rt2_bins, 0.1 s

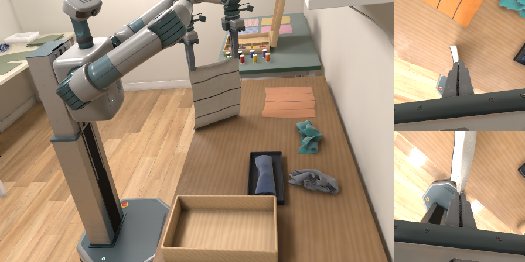R 460 95 330, 0 0 -100, 49 -87 0, 3. L 650 207 330, 0 -1 -100, 49 -87 1, 2. Base. Camera 711 -1421 895, -15 85 -50, 99 10 -13

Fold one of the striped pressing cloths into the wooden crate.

0 128 128 135 128 128 128 255 128 128 135 128 128 128 255 128 128 128
